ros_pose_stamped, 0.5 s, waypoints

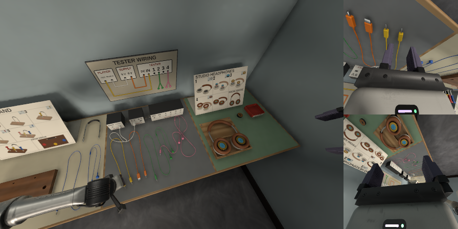R 388 -481 421, 23 16 -96, -96 20 -20, 94. L 282 268 68, 19 2 -98, -52 85 -8, 34. Base. Head 0 54. Camera 233 0 736, 58 0 -81, 0 -100 0
right_pose: {position: {x: 0.3879, y: -0.4806, z: 0.4214}, orientation: {x: -0.633, y: 0.761, z: -0.011, w: 0.141}}
right_gripper: {position: 0.0940}
left_pose: {position: {x: 0.2821, y: 0.2678, z: 0.0685}, orientation: {x: -0.271, y: 0.958, z: -0.016, w: 0.094}}
left_gripper: {position: 0.0337}
base: {forward: 0.0000, left: 0.0000, turn_left: 0.000}
head: {pan: -0.001, tilt: 0.950}

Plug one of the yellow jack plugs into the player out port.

right_pose: {position: {x: 0.3880, y: -0.4806, z: 0.4215}, orientation: {x: -0.633, y: 0.761, z: -0.011, w: 0.142}}
left_pose: {position: {x: 0.2969, y: 0.2673, z: 0.0150}, orientation: {x: -0.277, y: 0.961, z: 0.001, w: -0.002}}
left_gripper: {position: 0.0237}
